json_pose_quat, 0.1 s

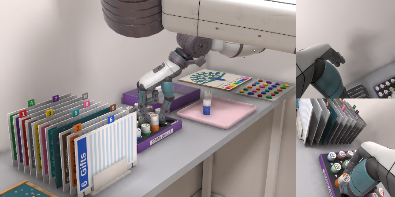R 782 -57 874, 1 0 -100, 75 66 1, 8, tips 21 38 153, 23 78 154, 9 55 79. L 831 66 1325, 0 0 -100, -100 0 0, 119, tips 22 14 152, 30 -130 154, 6 -130 154. Camera 145 890 1325, 54 -78 -33, -82 -57 0
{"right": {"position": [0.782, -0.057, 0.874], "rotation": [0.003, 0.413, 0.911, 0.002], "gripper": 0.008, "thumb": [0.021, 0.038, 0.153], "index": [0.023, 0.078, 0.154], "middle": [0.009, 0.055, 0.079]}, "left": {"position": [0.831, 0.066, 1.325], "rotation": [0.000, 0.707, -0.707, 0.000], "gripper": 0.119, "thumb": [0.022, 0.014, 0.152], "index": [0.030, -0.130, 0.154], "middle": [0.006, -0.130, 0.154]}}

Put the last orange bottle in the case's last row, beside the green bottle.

{"right": {"position": [0.781, -0.057, 0.869], "gripper": 0.000, "thumb": [0.023, 0.050, 0.149], "index": [0.025, 0.066, 0.151]}}
